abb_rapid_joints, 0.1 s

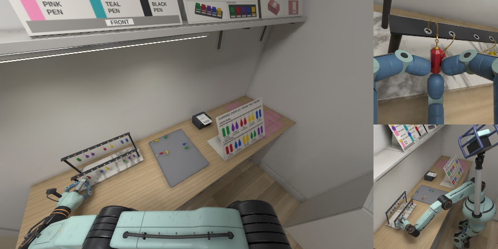R joints -57 85 35 -84 76 -145, 553 483 64, 86 -40 -32, -44 -89 -8, 11, tips 0 -15 132, 13 8 133, -10 6 132. Torso joints 284. Base. Camera 42 167 739, 61 -38 -70, -53 -85 0
MoveAbsJ [-56.8,84.5,34.7,-83.5,76.3,-144.8], vmax, fine, tool0;
g_MoveTo 11.5;
Set_thumb [0.0,-14.6,131.8];
Set_index [12.8,7.6,132.6];
Set_middle [-10.2,5.9,131.9];
Set_torso [284.5];
Set_base [0.0,0.0,0.0];

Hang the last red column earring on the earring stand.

MoveAbsJ [-57.0,84.7,35.1,-83.6,76.3,-144.2], vmax, fine, tool0;
g_MoveTo 8.1;
Set_thumb [0.0,-13.2,131.7];
Set_index [10.9,5.7,130.6];
Set_middle [-9.2,4.9,130.9];
Set_base [0.1,0.0,0.0];
